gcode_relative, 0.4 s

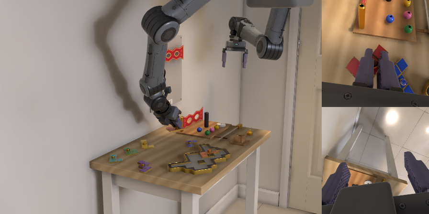R 364 -478 1006, 2 8 -100, -85 -53 -6, 94. L 379 90 835, -2 -76 -65, -100 3 0, 12. Base. Camera -471 1593 1333, 51 -83 -24, -85 -52 -1

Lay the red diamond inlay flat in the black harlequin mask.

T2 G91 G1 X-16.1 Y26.6 Z2.5 A-0.1 B0.2 C17.3 S0.0
